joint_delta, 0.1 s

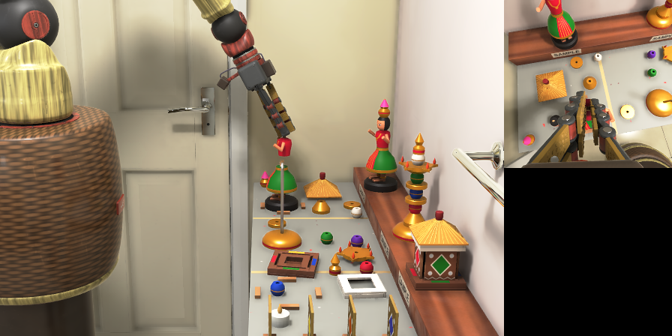R joints -38 -8 76 73 -49 26 87, 547 285 208, 47 -6 -88, -12 -99 0, 7. Torso joints 254. Camera 517 -1379 591, -3 96 -28, 100 3 -1

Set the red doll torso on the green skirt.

R481517501480510515527501
